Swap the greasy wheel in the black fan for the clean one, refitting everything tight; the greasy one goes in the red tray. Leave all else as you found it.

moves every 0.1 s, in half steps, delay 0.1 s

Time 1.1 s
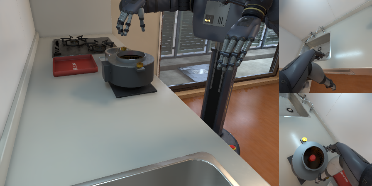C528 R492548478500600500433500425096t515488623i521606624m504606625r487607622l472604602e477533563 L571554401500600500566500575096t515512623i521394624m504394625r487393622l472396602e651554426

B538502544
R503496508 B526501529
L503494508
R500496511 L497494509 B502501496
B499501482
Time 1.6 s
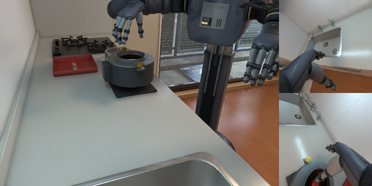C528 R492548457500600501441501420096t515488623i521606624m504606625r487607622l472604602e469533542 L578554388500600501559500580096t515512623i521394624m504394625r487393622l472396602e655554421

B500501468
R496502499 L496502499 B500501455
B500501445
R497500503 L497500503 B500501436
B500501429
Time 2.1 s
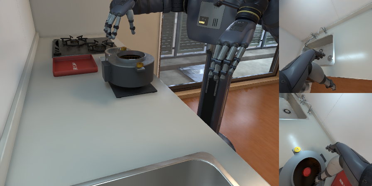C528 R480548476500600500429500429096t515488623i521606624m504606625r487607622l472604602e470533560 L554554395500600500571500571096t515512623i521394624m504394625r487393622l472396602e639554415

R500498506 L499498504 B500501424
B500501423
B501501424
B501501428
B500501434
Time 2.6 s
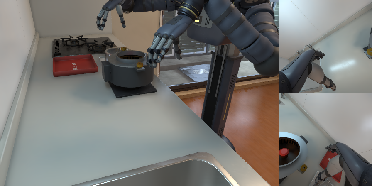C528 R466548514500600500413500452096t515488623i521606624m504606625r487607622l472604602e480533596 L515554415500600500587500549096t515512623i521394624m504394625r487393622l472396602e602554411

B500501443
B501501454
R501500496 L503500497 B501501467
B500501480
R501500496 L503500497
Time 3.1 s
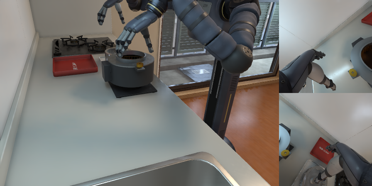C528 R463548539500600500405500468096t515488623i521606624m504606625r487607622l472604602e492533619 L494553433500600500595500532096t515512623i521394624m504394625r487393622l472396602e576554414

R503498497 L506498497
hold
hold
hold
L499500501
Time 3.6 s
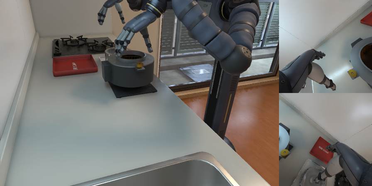C528 R464548539500600500405500468096t515488623i521606624m504606625r487607622l472604602e493533620 L494553433500600500595500532096t515512623i521394624m504394625r487393622l472396602e575554414

hold
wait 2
B500500500
Lr500504501
Li501500500m501500500r500524499l501512505
Li502500500m502500500r501557481l505543504
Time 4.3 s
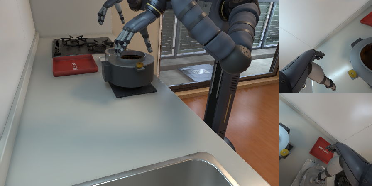C528 R464548539500600500405500468096t515488623i521606624m504606625r487607622l472604602e493533620 L494553433500600500595500532096t515512623i521394624m504394625r487396622l472396603e575554414

Li502500500r502558455l507562480
Lr502536452l505548456
Lr501510469l502520459
Lr501501490l500502478
Ll501500495
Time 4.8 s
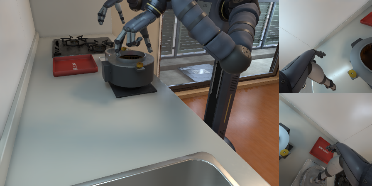C528 R464548539500600500405500468096t515488623i521606624m504606625r487607622l472604602e493533620 L494553433500600500595500532096t515512623i523394624m506394625r489460571l478462565e575554414

Lr500500498l501500498
Rr500497501 Lr500500495l500499497
Ri501500500m501500500r500476499l501488505 Lr500499496l500499497
Ri502500500m502500500r501442481l505457504 Lr500500498
Ri502500500r502441455l507438480
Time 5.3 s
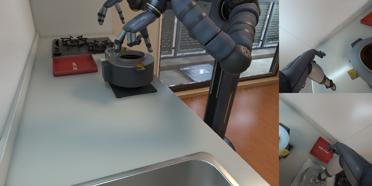C528 R464548539500600500405500468096t515488623i522605624m505606625r487575619l474586609e493533620 L494553433500600500595500532096t515512623i523394624m506394625r490460567l479461560e575554414

Rr503464451l505452456
Rl503480459
hold
Rr500500497l500501492
R503502497500512500500t500505501i500491501m500494500r500501496 L501502501500508500500t500495501i500509501m500506500
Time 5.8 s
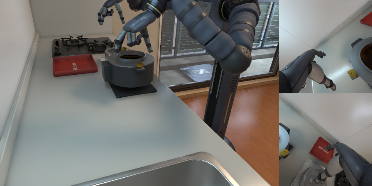C528 R464548539500600500405500468096t515488623i523606624m506606625r490539570l479538563e493533620 L494553433500600500595500532096t515512623i523394624m506394625r490460567l479461560e575554414

R509508484500546500500t500512501i500485501m500488500r500501496e485472464 L503506508500534500500t500488501i500515501m500512500
R515514470500576500500t500512501i501487500m500488500e475438436 L505510515500558500500t500488501i501513500m500512500
R516514466500590500500t500513500i501489500m500488500e478422416 L506512514500568500500t500487500i501511500m500512500
R516514466501592499500t500512500i500488500m500488500e485416408 L506512514501568501500t500488500i500512500m500512500
R515514470500594500500t500513500i500487500m500488500e496400405 L505508515501568501500t500487500i500513500m500512500
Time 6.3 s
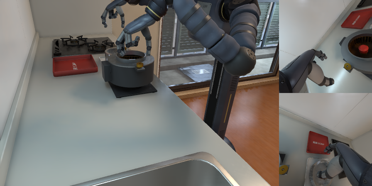C528 R467551533501600500403501523070t515504624i524587625m506590625r490540566l478539560e489523609 L495555436500600500600500491070t515496624i524413625m506410625r490460567l479461560e579555413

R513516474501594501500t500512500i500490500m500488500e509394406 L505510518500568500500t500488500i500510500m500512500
R513514474501594501500t500510500m501494500e517412403 L505510518500570500500t500490500m500505500
R513514474500594500500t500503500m501495500e521436405 L505510515500570500500t500497500m500505500
R513514474500594500500t500502500i500499500m500496500e524454410 L503510514500568500500t500498500i500501500m500504500
R513514474500592500500t500504499i500496499m500496499l501500499e525470419 L503508514500568500500t500496499i500504499m500504499r500500499
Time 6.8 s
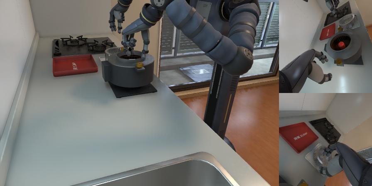C528 R470555526500600500454500589043t515518624i524575625m507577625r490540566l478539560e491500584 L496558440500600500575500434043t515482624i524425625m506423625r490460567l479461560e577555414

R513512474500592500500t500499500i500499500m500499500e523484426 L503508517500570500500t500501500i500501500m500501500
R513512474500592500500t500501500i500501500e519496436 L503508517500570500500t500499500i500499500e468472502
R513512477499592501500e515506449 L505510515500568500500e476456496
R513514477497592500500t500501500i500501500e507516463 L505508513500568500500t500499500i500499500e474448495
R512512478499592499500e499524480 L505508513500568500500e469448501
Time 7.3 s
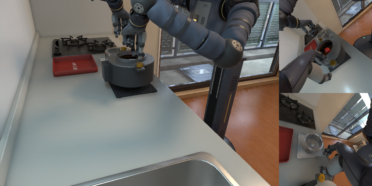C528 R474559518499600500544500590040t515519624i524574625m507575625r490540566l479539559e497497563 L498561444500600500514500401040t515481624i524426625m506425625r490460566l479461560e567547416

R511512480499592499500e491528495 L502506513500568500500e466448507
R509512481500592500500e489524512 L502506513500568500500e463448510
R511512483500592500500 L503506514500570500500e462450514
R511510483500592500500 L503506511500570500500e462456519
R511508483497594500500 L503506511500568500500e462444519
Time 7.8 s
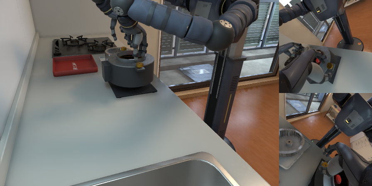C528 R476562513500600501594500534040t515519624i524574625m507575625r490540566l479539559e495502564 L498563447500600500458500409040t515480624i524426625m506425625r490460566l479461560e559536418

R509508484497594500500e481494573 L503506511500568500500e469426518
R510508487499592499500e485490580 L505504510499568501500e472418521
R508506488499592501500e492482581 L503504508500568500500e471420525
R508506488499592501500e500470582 L503506508500570500500e473428535
R508506488499592501500 L503506506500570500500e477438533
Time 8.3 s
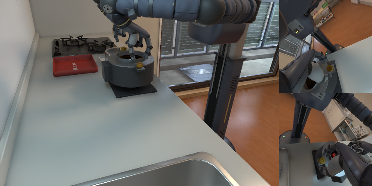C528 R478564509500600501587501451040t515519624i524574625m507575625r490540566l479539559e492500582 L499564450500600500413500451040t515480624i524426625m506425625r490460566l479461560e551518423

R508504491499592501500 L503504506500568500500e478450532
R507502493499594501500 L502504504500568500500e484458529
R505500494497582500500 L502502504500560500500
R504500498497546500500 L501500501500536500500e495484511
R503500500499514501500
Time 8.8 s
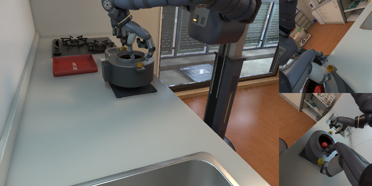C528 R480565507501600500527500404040t515519624i524574625m507575625r490540566l479539559e496487596 L499565451500600500400500507040t515480624i524426625m506425625r490460566l479461560e546505431

hold
hold
R500518500t500501500m500499500 L499516501t500499500m500501500
R500532500t500507499i499497500m500496499r500500499 L500530503t500493499i499503500m500504499r500499499l500500499
R499534501t500501500i500498500m500498500r499500500 L500534500t500499500i500502500m500502500r500499500l501500500
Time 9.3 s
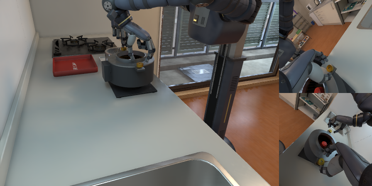C528 R480567507500600500525500403039t515520624i524574625m506574625r490540566l479539559e497486596 L499567451500600500400500509039t515480624i524426625m506426625r490460566l479461560e546505431

R497524500t500507499i500496500m500496499r500500499 L499526499t500493499i500504500m500504499r500500499l500500499
R500514500t500497500i500501500m500501500r500500501 L500514500t500503500i500499500m501499500r500500501l500500501
Ri500501500 L501504501i500499500
Rt500496501 Lt500504501m500498501
hold
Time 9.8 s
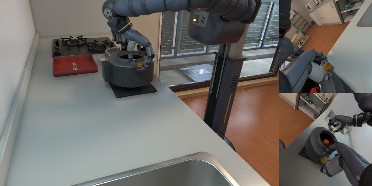C528 R480572507500600500526500403036t515521624i524573625m507573625r490540566l479539559e496489595 L499572451500600500400500509036t515479624i524427625m507427625r490460566l479461560e545508431

Rt500503500i500496500m500497500 Lt500497500i500504500m500504500
Rt500512500i500489500m500489500 Lt500488500i500511500m500512500
Rt500512500i500488500m500489500 Lt500488500i500512500m500512500
R501500501500498500500t500504500i500499500m500499500r500500499 L500498500500498500500t500492498i500503499m500503498r500500499l500500499
Rt501513496i499496498m499498498r500501498l500501499 L500500500500496500500t502483494i499506497m500507496r500500497l501500497
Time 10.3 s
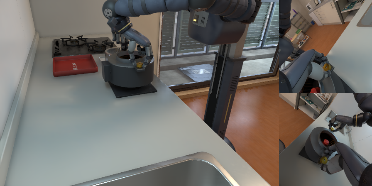C528 R480572507500600500526500403022t515527625i524564626m507564625r490540566l479539559e496489595 L499572451500600500400500509021t515472625i524436626m506435626r490460566l479461560e545508431

R500500500500496500500t503526490i498490496m499491495r500500497l500500497 L499500501500496500500t503470487i498512495m499513493
R501500499500492500500t504532486i498485494m499487494r500500497 L500498500500492500500t504469487i498514495m499514494r500500497l501499497
R501498499500480500500r500500497l501500497 L503498500500480500500t504469487i497516495m499516493r500500497l501500497
R501498496500464500500t504532486i498482494m500485494r500500497 L503498500500464500500r500500497l500500498e505498494
R501498496500432500500r500500497l501501498 L503498500500434500500m500515494r500500497l500500498
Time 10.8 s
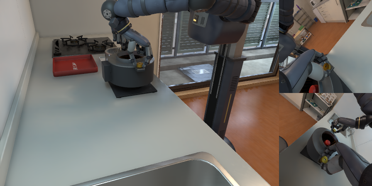C528 R479572507500600500536500407018t516531624i524565625m505564624r490540562l479539556e495491595 L499572451500600500400500497018t515469624i524436625m505437624r490460562l479461555e545509431

R504498498500408500500i497482494m500487495r500500497l500500498 L501498501500410500500i497516494m500514494r500500497l500500498
R506498500500420500500l500500498 L503498500501420501500e527510468
R504498501500448500500t503528489i497484495m499489496r500501497l500500498 L503498500501448501500t503469486r500499498l500499498
R504498501500474500500t504531486i497482494m499489495l500501498 L501498501500474500500
Rt504532486
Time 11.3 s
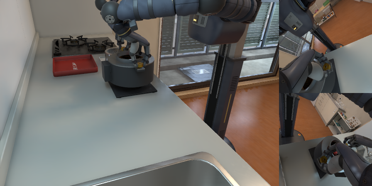C528 R479572506500600500583500445017t515531624i524564625m506562624r490541558l479540552e490503584 L499572451500600500420500441017t515469624i524436625m505437624r490459558l479460552e551510424

Rm500488495r499501499l500501499 Lr499499499l500499499
Rl500501499
R503498503500494500500t504529488i498485495m500490496r500501499 L503498503499494501500t503472488i498515495m501513495r500499499l500499499
R503498503500456500500t503522492i498488496m500493497r500501499 L503498503499458501500t502476491i498513496m501511496r500499499e525494479
R503500503501416501500t502517494i498490497m500495498l500501500 L501498501500418500500t501479492i498511496m501509496
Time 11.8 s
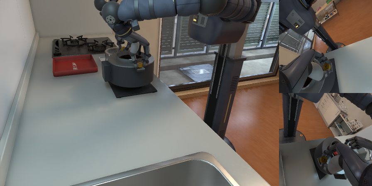C528 R479572506500600499586500450018t514531624i524565625m506563624r490542556l478541551e490503584 L499572451500600500423500436017t515469624i525436625m506437625r490458557l478458551e552510424

R504500501501396501500t502513496i499492498m500496498r500501499 L501498501501396501500t501481494i497509497m500507497r500499499e573492448
R503500503501394501500t502509498i499494498m500498499 L501498501501392501500t501484495i497508498m500506498
R502498504501392501500t502512497i499492498m500498499 L501498501500392500500t501485496
R500498503503392500500t502517495i499490497m500496499e525524427 L500498503500392500500t502483494i498509497m500508497e592486461
R500500503503392500500m500495498 L500500503499392501500t502481494i498511497m500509497e590488466
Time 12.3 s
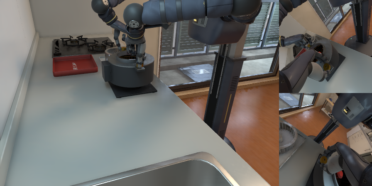C528 R480572506500600499591501541019t515530624i523565625m506563624r490543556l478542551e494509562 L499572451501600500507500400019t514470624i524435625m506436625r490457556l478458551e570509412

R499500504500396500500t502514496i499491498m500496499 L499500501499394501500t502480493
R499498504500408500500 L497498503501408501500t502479493
R497500503500422500500t502515495i499491497e506484497 L497498503501422501500i498512496m500509496
R497500503501430501500t502517495i499490497m500496498e497496506 L497500503500428500500i498511497
R496500504500434500500t502515495i499491497m500497498 L497500503500432500500t503480493
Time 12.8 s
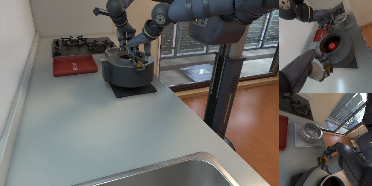C528 R480572506500600500524500597019t514530624i524564625m506563625r490543556l478542551e498509554 L500572451500600500583500444018t514470624i524436625m506436625r490457556l478458551e589501407

R497500503500438500500t503516495i498491497m500496498e492500517 L497498503500438500500e506470508
R496498502500440500500t503519494i498490497m500495498 L499500501500440500500t503480493i498510496m500508497e501498501
R496498502500438500500t504522492i498488496m500493497 L499500501500436497500e494518495
R496498502499430501500 L497500500499426499500t503481494i498509497e481532493
R496498502499422501500t504523492i498486496m500492497e498454531 L497500500500418500500t504479493i498511497m500509497e469534498
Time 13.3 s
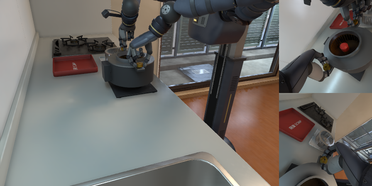C528 R480572506500600501472500596018t514530624i523564625m506563624r490543556l478542551e497507557 L500572451501600500600499492018t514469624i524436625m506436625r490457556l478458551e589499408

R496498502499412501500 L497498500500408500500
R496500502500400500500 L497498500500398500500
R496500502499394499500t505522493i499487496m500493498e484478573 L494500500499392499500
R494500500499392499500t505520494i499489496m500494498 L494500500499390499500t503481494i498511497m500508497
R496500499499392499500t504518495i499490497m500495499 L496500499499390499500t503482494i498510497e404484558
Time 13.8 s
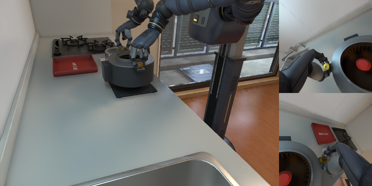C528 R480572507500600501408500540018t514530624i524564625m506562624r490543556l478542551e495498570 L499572451500600501570500572018t514469624i524436625m506436625r490457556l478458551e574501412

R497500497499392499500t503516495i498492497m501497499 L499500499499390499500t503483494i498509497m501507497e411484562
R497500497499392499500t503515496i499493498m501498499 L499500499500390497500t504484495i498508497m501506498e421492560
R500500497499392499500t503513496m500499499 L499500499500390497500
R500500497499398499500t502514496 L499500499500396497500t504483494e446502548
R500500497499406499500t502513497 L499500499500404497500t504481494i498509497m500507497e457494545
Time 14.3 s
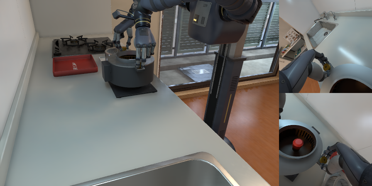C528 R480572507500600501416500446019t515529624i524564625m506563624r490543556l478542551e492498594 L499572451499600500479500598019t514470624i524436625m506436625r490457556l478458551e554499426

R501500499499416499500 L500498500500414497500t505480493m500508497e467488541
R501500499499428499500 L500498500501426499500t505478493i498510497m500509497e475490532
R501500496499444499500 L500498500501444499500t505478492i498511496e484484529
R503500497500470500500t501512497 L500498500501470499500m500509496
Rt502513496
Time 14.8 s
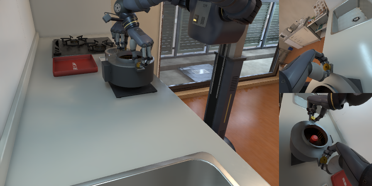C528 R479571507500600500465500406019t515529625i524564625m506563624r490543556l478542551e492502607 L499572451499600499424500565018t514469624i524436625m506435625r490457556l478458551e546495436

R501500499500498500500t502514495i498491497m500497499 Lt505479493
Rt502515495 L501498499501498499500
Rt502517495i499490497m500496499
Ri499490497
hold
Rt502514496i499491497m500497499 Lt505481493i497510497m500508497
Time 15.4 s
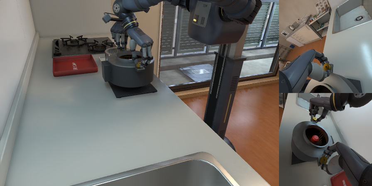C528 R479572507500600500467500406019t515530624i524564625m506563625r490543556l478542551e492502607 L499572451499600499423500563018t514469624i524436625m506436625r490457556l478458551e545495436

Rt501506499i499496499m500499500 Lt502491498i499504499m500504499
R503500497500502500500t500499500i500501500m500501500 L500498500501502499500t500501500i501500500m500499500
R503500497500506500500t500498500i500502500m500502500 L500498500501504499500t500502500i501498500m500498500
R501500499500508500500t500498500i500503500m500503500 L500500500501508499500t500502500i500497500m500497500
R500500500500520500500t501497500i500504500m500504500 L501500501501520499500t500503500i500496500m500497500
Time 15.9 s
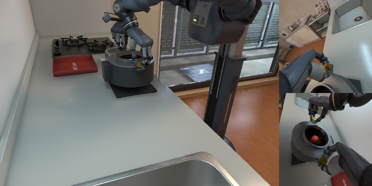C528 R480571506500600500464500407024t514526624i524566625m506565625r490543556l478542551e492502607 L499571451499600499425500566024t514472624i525434625m506433625r490457556l478458551e546495436

R500500500500536500500t501496500i500504500m500505500r500499502l500499501 L501500501501536499500t501505500i499496500m500496500r500501502l500501501e508486497
R500500500501558501500r500498506l501497503e498492479 L501500501501558499500m500497500r500502506l501502505
R501500501501578501500m500503500r500499504l501498506 L501500501501578499500i499498500r500500505l500501504
R501500499500592500500i500501500r500498504l501499504 L503500500500592500500r500501503l500501503e535480475
R500498497500602500500r500499505 L501498499500600500500r500500502l501502503
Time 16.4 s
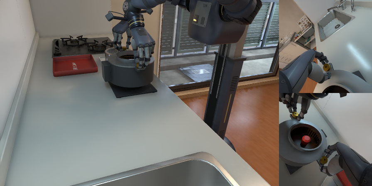C528 R480572507500600500419500441033t515523624i524570625m506571625r490541561l479540556e492499599 L499571451500600500473500596033t514477624i524430625m506429625r490458561l478460555e551491433

R500498497500608500500l500500502 L501500499500606500500e558502445
R501500499501610501500 L500500500500610500500r500500502l501501502
R500500500501612501500r500500502l500500502 L500500500501610501500r500500502e581534425
R500500500503612500500l500500502 L501500499500610500500l500500501
R500500500501610499500 L501500499500608500500r500500502
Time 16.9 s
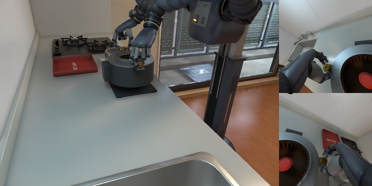C528 R479571507500600499404500527033t515523624i524571625m506571625r490540566l478540558e493498579 L499571451500600500559500581033t514477624i524429625m506429625r490459564l479462558e565493420

R503502500501608499500e516522422 L500500500500606500500l500499501e596550442
R501502501501602499500e521512431 L500500500501602501500
R501500501500592500500 L500500497501590501500r500501501l500499501
R500498500500582500500e503542467 L500498497501580501500
R500500503500576500500 L499500499501574499500
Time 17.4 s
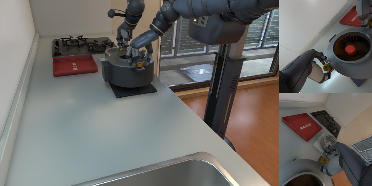C528 R480571506500600500463500593033t515523624i524571625m506571625r490540566l478540559e497503560 L499571451500600500600500503033t514477624i524429625m506429625r490460566l479461559e587503407

R499502501500572500500e506524476 L497500500500572500500
R500502500500570500500e511504477 L497500500500572500500e504538490
R500500500500572500500e509500481 L499500499501574501500e493562490
R500500500500576500500 L501502499500578500500e480564495
R500500500500580500500e500512497 L500500500500584500500e466562501
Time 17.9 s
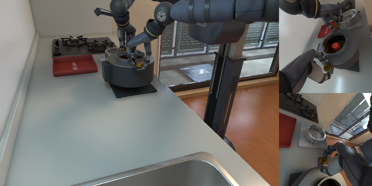C528 R480571506500600500536500593033t515523624i524571625m506571625r490540566l478540559e498510554 L499572451500600500576500435033t514477624i524429625m506429625r490460566l479461560e589515404

R499500501499590499500e489524512 L499500501500592500500
R497500503500600500500e480534536 L499500501500602500500
R499500504500608500500 L499498501500610500500
R497500503500610500500 L500498503500612500500
R499500501500610500500 L500500503500612500500
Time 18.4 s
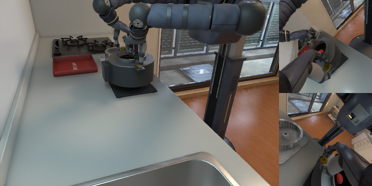C528 R480571506500600500593500537033t515523624i524571625m506571625r490540566l478540559e494515560 L499571451500600500503500400033t514477624i524429625m506429625r490460566l479461560e575521408

R501500501499610501500 L500500503500610500500
R501498501499610501500 L500500500499610501500e418488555
R501498501497610500500 L500500500497612500500e427468557
R503498503497610500500 L500498500497612500500e438446557
R503498503499610501500 L500498500496610502500e449434554
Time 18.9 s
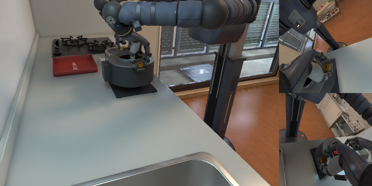C528 R479572506500600501581500441033t515523624i524571625m506571625r490540566l478540559e488513586 L499572451500600502417501444033t514477624i524429625m506429625r490460566l479461560e553521421

R501498501499596501500 L501496499496596502500e467436543
R503500500497576500500 L503498497497576500500
R504500498497548500500 L501500496499548499500e492482514
L499500499500520500500
L499500499500504500500
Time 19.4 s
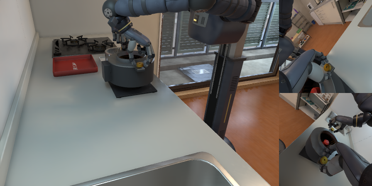C528 R480571507500600499525499403033t515522624i524571625m506571625r490540566l478540559e491503603 L499571451500600500400500509033t514477624i524429625m506429625r490460566l479461560e545509431

hold
Rt500501500 Lm500501500
Rt500505500i500495500m500496500 Lt501496500i500504500m500505500
L500500500500498500500
R500500500501496501500t500505500i500495500m500496500 L500500500500496500500t500496500i500504500m500505500
R500500500500494500500t500499500i500496500m500496500 L500500500500494500500t500497500i500504500m500504500
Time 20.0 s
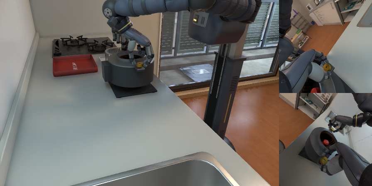C528 R480571507500600499525499403027t515526624i524567625m506568625r490540566l478540559e491502603 L499571451500600500400500509027t515474624i524432625m506433625r490460566l479461560e545509431

R500500500500486500500t500499500i500497500m500496501 L500500500500486500500t500497500i500504500
R500500500500472500500t501507498i500497499m500499499r500500499 L500500500500472500500t500501500i500501500m500501499
R500500500501446499500t501515496i499494498m500496498r500500497l501500498 L500500500500446500500t501492498i499502499m500505498r500500499l500500499
R500500500501416499500i499495498m500497498 L500500500501416501500t502483495i499506498m500508497r500500497l500500497e522508474
R499500499500396500500t501514496i499493498m500495498r500500497l501500497 L499500499500396500500t502480494i499509497m500508497l501500497
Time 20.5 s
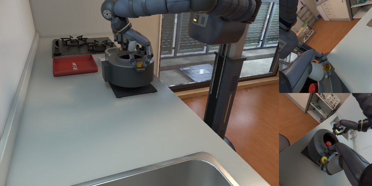C528 R480571507500600500547500412021t515529624i524565625m506564624r490540565l479540559e490508600 L499571451500600500401500486022t515473624i524435625m506436625r490460566l479461559e546510429

R501500499500388500500i499491498r500500497 L500500497500388500500t503480494i499510497m500508497r500500497e550504453
R503500500501388501500t500514496i499490497m500494498r500500497l500500498 L503500497500388500500t504480493m499509496r500500497l501499498
R503500500501388501500t501517495i498489497m500493497r500500497l500500498 L504500498501388501500t504479493i498512497m499510496l500500498e576494443
R501500501501388501500t501519494i498489496m500492497r500500497l500500498 L503498500501388501500r500500497l500500498
R501498501501388501500t502521493i498489496l500501498 L503498500499388501500l500500498
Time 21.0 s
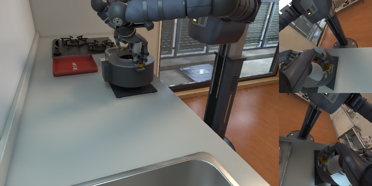C528 R480572507500600499600500491019t515530624i524564625m506564624r491540560l479540555e490516574 L499572451500600500457500410018t514470623i524436625m506438624r491460561l479460555e560511417

R501498501501388501500t502522493i498487496m500491497r500501498l500501498 L503500500499388501500t505478493m500509497r500500497l500499498e595484458
R501498501501388501500l500501498e533466433 L503500500500388503500t505480493l500499498
R500498503501396501500 L503500503501396501500
R500498503501408501500m500492497r499501499l500501499e519462477 L503500503501410501500t504482494i498510496m500507497r499499499l500499498
R499500501501418501500 L503500503500418500500t504484495i498509497m500506498
